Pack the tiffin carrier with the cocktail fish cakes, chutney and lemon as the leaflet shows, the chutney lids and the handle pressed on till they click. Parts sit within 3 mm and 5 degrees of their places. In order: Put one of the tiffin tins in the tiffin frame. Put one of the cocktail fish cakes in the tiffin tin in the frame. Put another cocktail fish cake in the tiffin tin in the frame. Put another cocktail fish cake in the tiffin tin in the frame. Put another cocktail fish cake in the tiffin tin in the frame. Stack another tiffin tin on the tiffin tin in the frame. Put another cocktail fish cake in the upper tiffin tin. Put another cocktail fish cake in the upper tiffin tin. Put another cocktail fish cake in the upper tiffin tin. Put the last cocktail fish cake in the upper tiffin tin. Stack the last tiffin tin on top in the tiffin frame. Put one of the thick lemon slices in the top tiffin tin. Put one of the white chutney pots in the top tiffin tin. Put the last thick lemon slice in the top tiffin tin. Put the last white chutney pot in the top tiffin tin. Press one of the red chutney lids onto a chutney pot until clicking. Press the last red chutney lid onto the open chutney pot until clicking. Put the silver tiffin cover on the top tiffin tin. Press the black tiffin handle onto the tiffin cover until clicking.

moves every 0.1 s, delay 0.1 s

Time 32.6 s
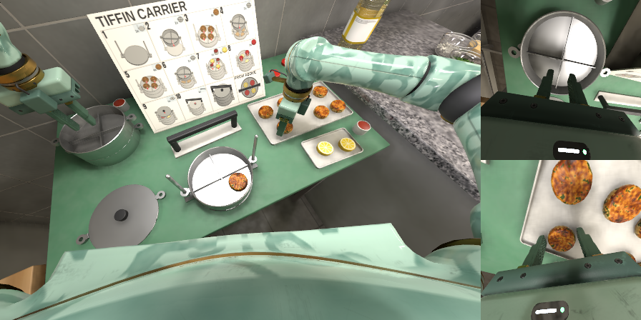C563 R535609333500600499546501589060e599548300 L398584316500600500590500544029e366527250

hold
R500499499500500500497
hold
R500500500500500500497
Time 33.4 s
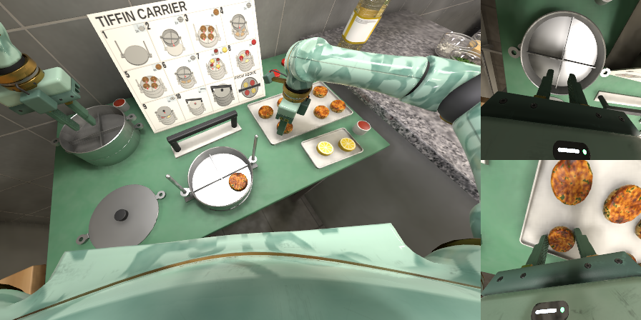C563 R535609333500600499546501589050e599548300 L398584316500600500590499544029e366527250

R498472499501500500497
R489466492500499500500
R479466484500497500500
R470473478500497500500
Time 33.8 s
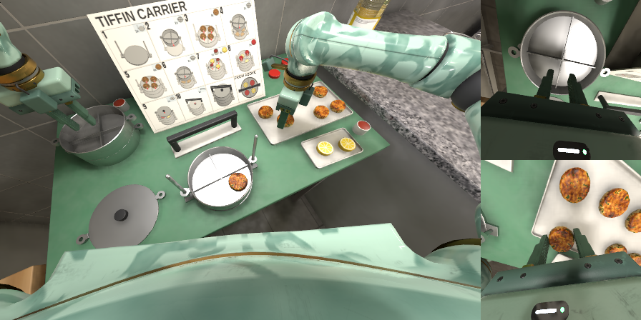C563 R532597331500600499544501590048e598542301 L398584316500600500590500544029e366527250

R464481475499497500497
R461487473499497500500
R461490473500497500500
R461493472500497500500
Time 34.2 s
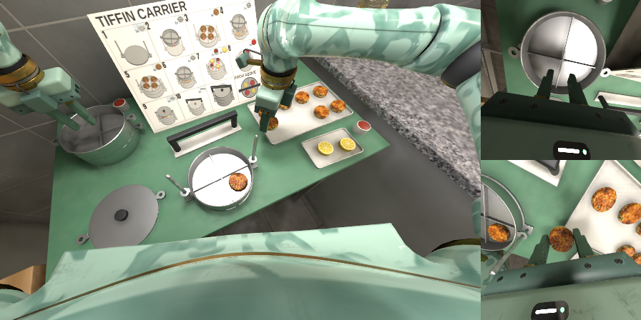C563 R516589320501600499540501592046e588534306 L398584316500600500590500544029e366527250

R460496472500497500500
R460498472500497501497e462498508
R460499472500497501500e461500506
R460501472499497501500e457500503
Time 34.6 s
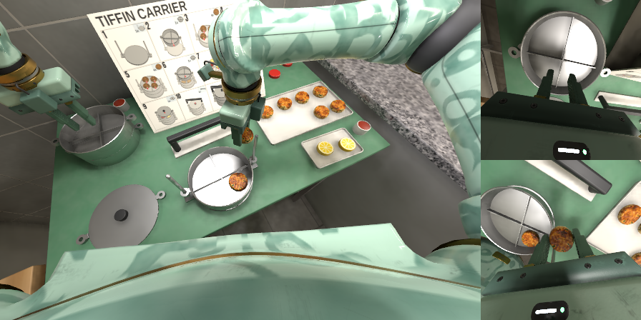C563 R498587308501600500536500593045e572531311 L398584316500600500590500544029e366527250

R460504472499497500500e458501501
R461507472500497500500
R464510475500497501500
R473513482500497501500
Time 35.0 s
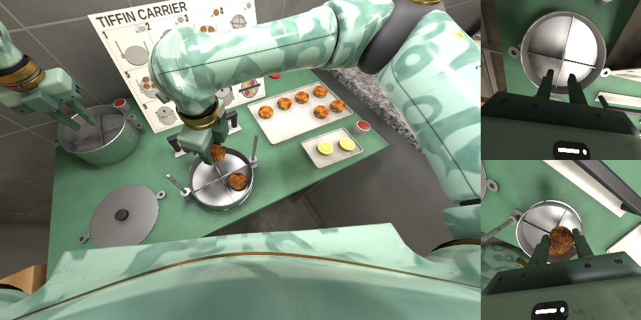C563 R480590296501600499532500595044e553531311 L398584316500600500590500544029e366527251

R484514488500498501500
R492509494
hold
hold
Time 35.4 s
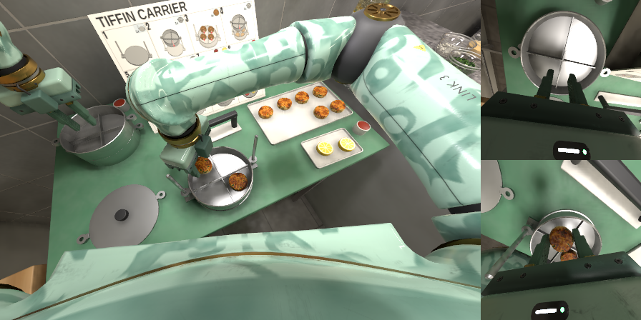C563 R474595291501600499529501596044e543534310 L398584316500600500590500544029e366527251

hold
hold
R500509500
R500519499
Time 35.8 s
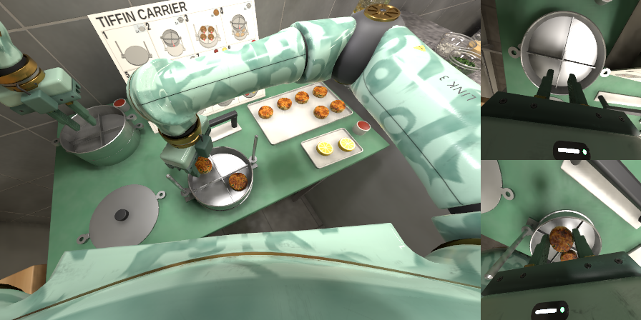C563 R474595291500600499529501596044e544535310 L398584316500600501590499544029e366527251

R500523499
R500523500e501521499
R501517500
R501509500501500501514
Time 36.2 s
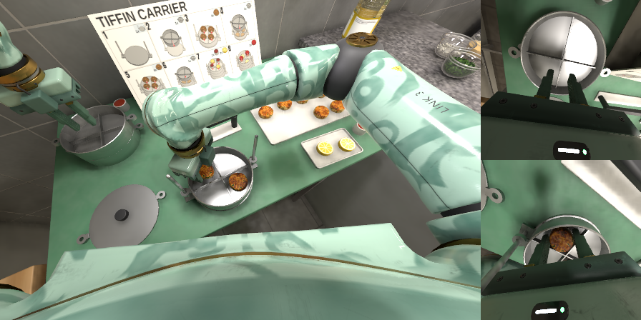C563 R474605291501600499529501596044e543542310 L398584316500600500590499544029e366527250

R500503499
R500500499500500500500
hold
hold
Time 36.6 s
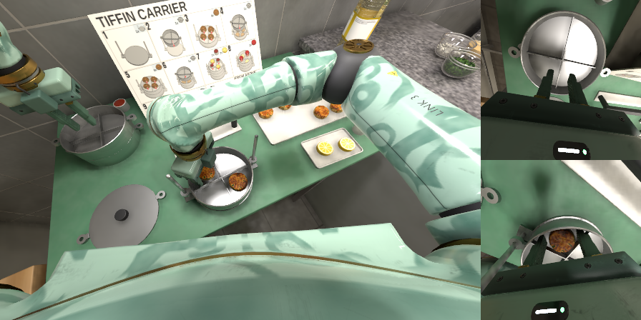C563 R474607291500600499530501596058e544544310 L398584316500600501590499544029e366527251

hold
R500485499
R501469500
R504461503500499500500
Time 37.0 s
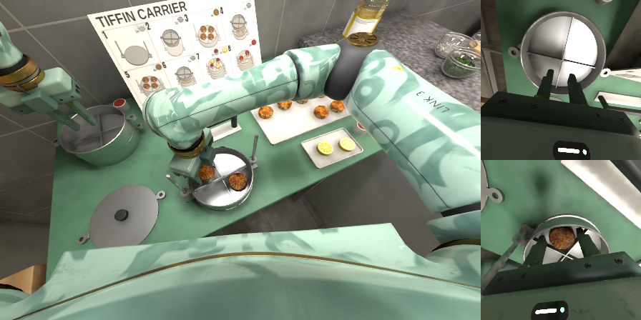C563 R474602291500600499529501596058e544542310 L398584316500600500590500544029e366527250

R508461509500497500500
R519470521500495499500e522484503
R529480533500494499508e533496504
R534491539499494500500
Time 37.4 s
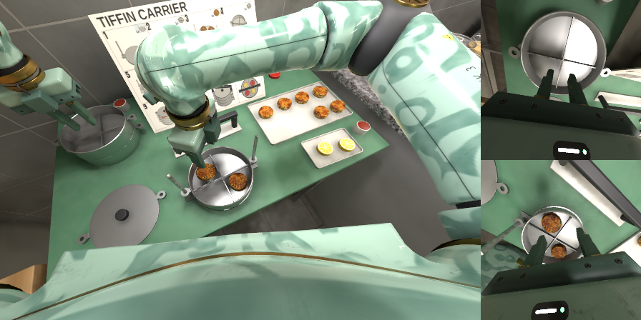C563 R480588298500600500524500597059e549532311 L398584316500600501590499544029e366527251

R536499541500494500500
R536504541500493499500
R535506540500493499500
R534509540500494500500
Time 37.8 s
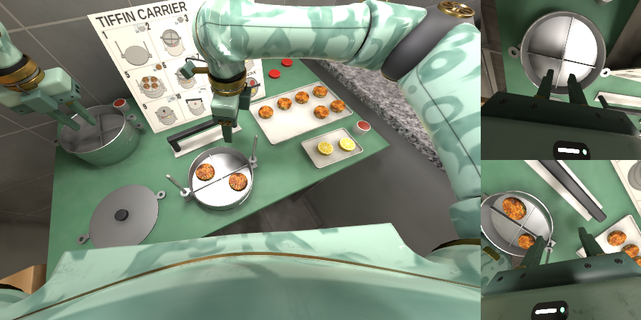C563 R495587316500600499514501599066e566534312 L398584316500600501590499544029e366527251

R535511540501494500500
R535513540501494499500
R534515539501494499500
R532518538501494500500
